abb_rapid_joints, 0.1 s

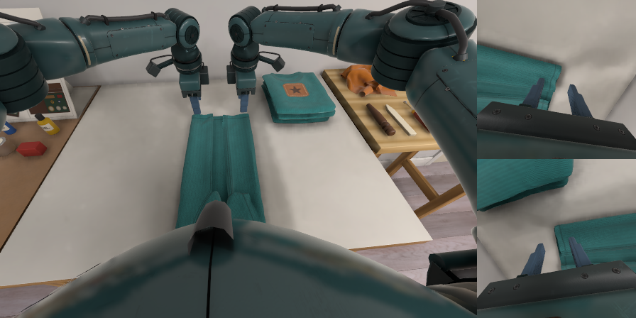R joints 97 11 -106 58 98 -75 -44, 610 -69 850, 14 1 -99, -99 0 -14, 48. L joints 97 9 -107 56 98 -75 -44, 614 68 850, 15 1 -99, 99 0 15, 47. Torso joints 289. Base. Head -6 52. Camera 104 -7 1211, 62 -6 -78, -10 -100 0
T_ROB_R: MoveAbsJ [96.9,10.7,-106.1,57.7,98.2,-75.3,-44.0], vmax, fine, tool0;
T_ROB_R: g_MoveTo 47.5;
T_ROB_L: MoveAbsJ [97.1,9.3,-107.0,55.8,98.4,-75.3,-44.4], vmax, fine, tool0;
T_ROB_L: g_MoveTo 47.0;
Set_torso [289.5];
Set_base [0.0,0.0,0.0];
Set_head [-5.6,51.6];

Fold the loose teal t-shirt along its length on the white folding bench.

T_ROB_R: MoveAbsJ [94.6,6.9,-104.9,48.5,100.9,-79.4,-49.7], vmax, fine, tool0;
T_ROB_R: g_MoveTo 41.7;
T_ROB_L: MoveAbsJ [94.7,5.7,-105.7,46.4,101.1,-79.4,-50.4], vmax, fine, tool0;
T_ROB_L: g_MoveTo 40.9;
Set_base [-0.1,0.0,0.0];
